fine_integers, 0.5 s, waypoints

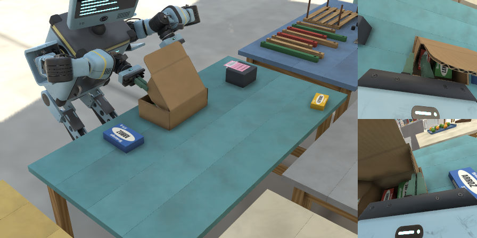R 552 -88 156, 96 -4 -27, -4 -100 -3, 2. L 553 150 191, 69 1 -73, 2 -100 0, 18. Base. Camera 1654 -1156 990, -55 63 -54, 76 65 -1
55199,-8813,15614,24943,-820,19006,199,55295,15010,19059,-29134,-270,-11570,1828,0,0,0

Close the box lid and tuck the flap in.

55290,-8799,15536,24910,-810,18917,0,56639,19342,25591,-30653,2273,-7845,1828,-1,-7,1
